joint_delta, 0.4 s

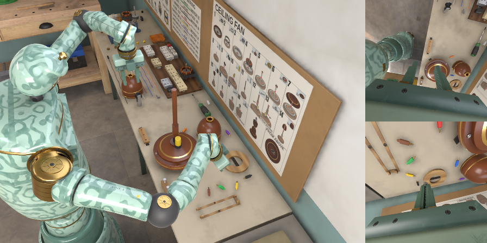R joints 84 39 -83 84 86 -72 62, 642 -196 131, 45 17 -88, -15 98 12, 2. L joints 124 43 -90 114 157 -123 24, 402 176 342, -1 2 -100, 100 -3 -1, 42. Torso joints 314. Base. Camera 212 -854 1103, 27 67 -70, 93 -38 -1

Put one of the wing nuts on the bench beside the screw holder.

R493527466732468427626498 B500500500
